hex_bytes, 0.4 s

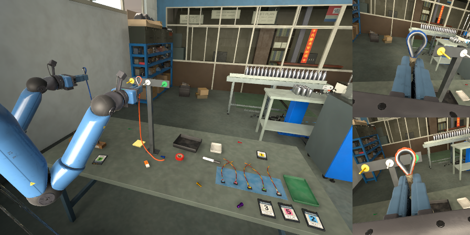R -163 208 721, 32 0 95, 95 0 -32, 9. L -498 208 918, 50 0 86, 86 0 -50, 9. Base. Camera 802, 1 43 90, 100 -3 0

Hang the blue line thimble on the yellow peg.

6AB82DAE381C7FF800FF5800800800800800800FFF800800800
